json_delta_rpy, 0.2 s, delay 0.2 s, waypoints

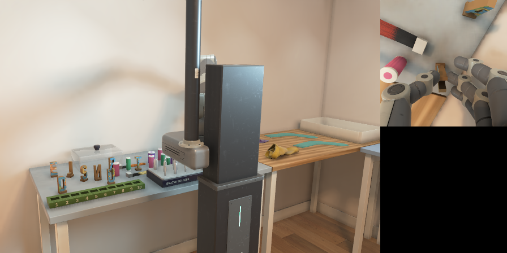R 678 -386 77, 13 5 -99, 91 40 14, 9, tips 0 -18 176, 30 26 178, 0 14 179, -30 26 178. Base. Camera -1005 748 555, 83 -52 -21, -52 -85 2

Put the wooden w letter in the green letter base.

{"arm": {"position": {"x": 0.0, "y": -0.1, "z": 0.6}, "grip": 0.00, "thumb": {"thumb_x": 0.0, "thumb_y": 8.2, "thumb_z": -2.5}, "index": {"index_x": 0.0, "index_y": 0.2, "index_z": 0.0}, "middle": {"middle_x": 0.0, "middle_y": -12.0, "middle_z": -5.0}, "ring": {"ring_x": 0.0, "ring_y": 0.2, "ring_z": 0.0}}}
